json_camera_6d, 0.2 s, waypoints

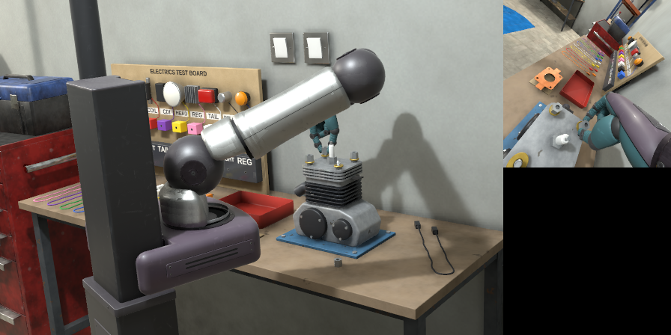R 185 -48 1776, 10 96 26, -75 -10 66, 4, tips 16 34 124, 16 60 125, 7 45 62, -10 43 56, -22 42 51. Base. Camera 1451, -7 -96 -26
{"arm": {"position": [0.185, -0.048, 1.776], "rotation": [-0.657, 0.255, -0.709, -0.748, -0.101, 0.656], "gripper": 0.004, "thumb": [0.016, 0.034, 0.124], "index": [0.016, 0.060, 0.125], "middle": [0.007, 0.045, 0.062], "ring": [-0.010, 0.043, 0.056], "little": [-0.022, 0.042, 0.051]}, "base": [0.000, 0.000, 0.000]}

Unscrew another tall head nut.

{"arm": {"position": [0.185, -0.049, 1.775], "rotation": [0.002, 0.256, -0.967, -0.998, 0.065, 0.015], "gripper": 0.000, "thumb": [0.015, 0.052, 0.118], "index": [0.019, 0.042, 0.118], "middle": [0.007, 0.045, 0.063], "ring": [-0.010, 0.043, 0.055], "little": [-0.021, 0.041, 0.051]}, "base": [0.000, 0.001, 0.000]}
